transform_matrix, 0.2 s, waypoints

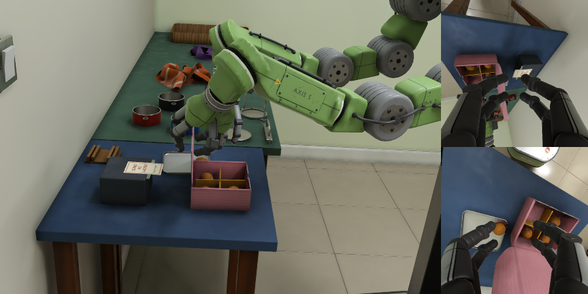R 607 -121 123, 2 13 -99, -29 95 11, 63, tips 18 -39 147, 18 40 146, -18 39 147, -18 -39 147. L 717 143 223, 27 -54 -80, 96 5 29, 20, tips 18 18 147, 18 -18 147, -18 -18 147, -18 18 147. Base. Camera 821 1095 652, -16 -90 -42, -99 15 5
right matrix: -0.958 -0.286 0.023 0.607 -0.281 0.951 0.127 -0.121 -0.059 0.115 -0.992 0.123; gripper: 0.063; thumb: 0.018 -0.039 0.147; index: 0.018 0.040 0.146; middle: -0.018 0.039 0.147; ring: -0.018 -0.039 0.147
left matrix: 0.117 0.956 0.268 0.717 0.839 0.049 -0.542 0.143 -0.531 0.288 -0.797 0.223; gripper: 0.020; thumb: 0.018 0.018 0.147; index: 0.018 -0.018 0.147; middle: -0.018 -0.018 0.147; ring: -0.018 0.018 0.147
base: 0.000 0.000 0.000

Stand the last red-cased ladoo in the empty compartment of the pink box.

right matrix: -0.588 -0.808 0.046 0.642 -0.798 0.588 0.129 -0.157 -0.132 0.039 -0.991 0.093; thumb: 0.018 -0.040 0.147; middle: -0.018 0.040 0.147
left matrix: 0.122 0.956 0.267 0.718 0.837 0.046 -0.545 0.143 -0.534 0.290 -0.794 0.222; index: 0.018 -0.019 0.146
